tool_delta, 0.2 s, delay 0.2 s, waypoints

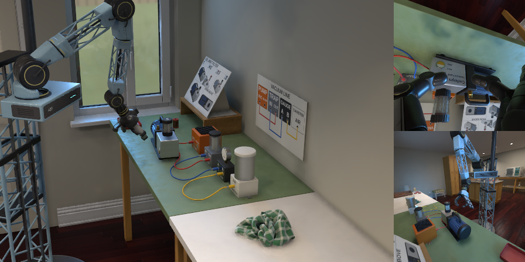R -295 1086 2783, 42 85 33, -57 -3 82, 46, tips 0 -35 159, 30 125 157, 0 34 162, -30 125 157. Base. Camera 1218, 0 36 93, 100 0 0

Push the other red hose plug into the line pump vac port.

R509499426505522511513t500493507i500500500m500506507r500500500 B500500500
